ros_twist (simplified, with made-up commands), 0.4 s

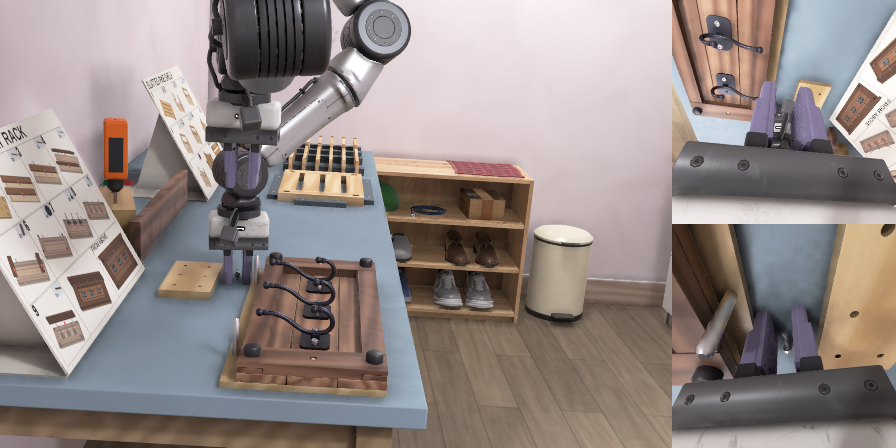R 45 -53 13, -1 0 -100, 99 15 -1, 17. L 21 149 220, -1 0 -100, 100 -1 -1, 18. Base. Camera -96 1296 462, -1 -97 -25, -100 0 6

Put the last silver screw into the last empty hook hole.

right_twist: {linear: {x: 0.000, y: 0.000, z: 0.000}, angular: {x: 0.00, y: 0.00, z: 0.00}}
right_gripper: {position: 0.002}
left_twist: {linear: {x: 0.000, y: 0.000, z: 0.000}, angular: {x: 0.00, y: 0.00, z: 0.00}}
left_gripper: {position: 0.021}
cmd_vel: {linear: {x: 0.000, y: 0.000}, angular: {z: 0.000}}
